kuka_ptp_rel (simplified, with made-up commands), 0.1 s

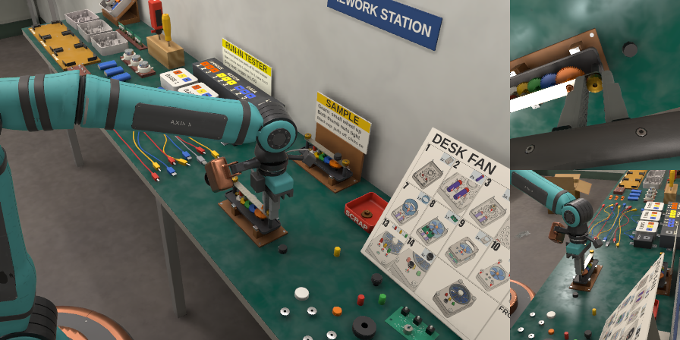R joints 35 2 106 0 72 168, 552 -344 885, 0 0 -100, -38 -92 0, 17. Camera -124 -869 1639, 61 52 -60, 64 -76 0

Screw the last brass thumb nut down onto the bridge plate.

PTP_REL {A1 0.00, A2 0.01, A3 -0.01, A4 0.01, A5 0.03, A6 0.05}
GRIP(27.1)
